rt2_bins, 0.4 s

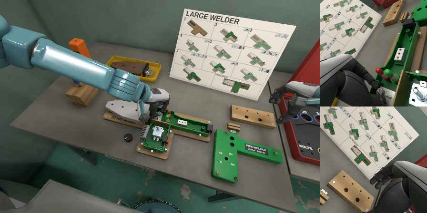R 523 -260 903, 0 0 -100, 100 0 0, 64, tips 15 7 124, 24 86 126, 6 87 126. L 477 110 809, 0 0 -100, -82 57 0, 8, tips 15 -29 125, 16 -61 125, 6 -44 65. Base. Head 16 53. Camera 176 21 1265, 57 16 -80, 28 -96 0

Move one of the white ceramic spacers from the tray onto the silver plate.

0 128 128 128 128 128 128 83 128 128 128 128 128 128 128 128 128 142 136 156 131 128 141 226 128 127 128 128 127 128 128 128 129 128 128 128 128 128
